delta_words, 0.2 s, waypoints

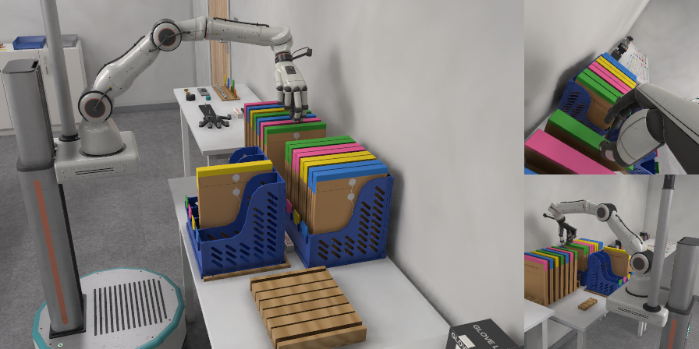R 123 586 1781, 0 100 -1, 27 0 -96, 36, tips 21 38 177, 34 95 178, 9 95 178, -14 57 94, -30 55 85. Base. Camera 958, 0 42 91, 100 0 0

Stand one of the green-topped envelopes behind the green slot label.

R right 7 down 5 away 11 tipaway 0 close 1t500500500i500499500m500499500r500500500l500500500 B500500500
